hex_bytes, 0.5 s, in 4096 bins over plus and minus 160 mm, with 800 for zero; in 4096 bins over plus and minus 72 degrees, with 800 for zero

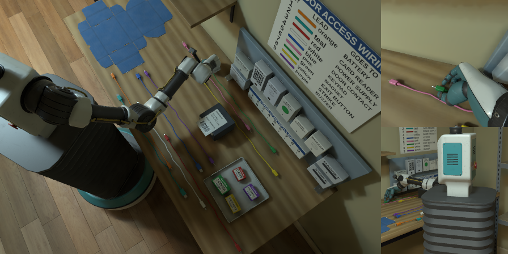R 19 1195 800, -31 82 48, 84 0 54, 9, tips 15 29 124, 15 64 125, 6 44 75, -10 40 66, -22 39 60. Base. Camera 1216, -4 93 36, 100 5 0

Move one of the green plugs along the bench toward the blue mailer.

7C97FC84E800800800E52800800800800800800800800800800800800800800800800800800
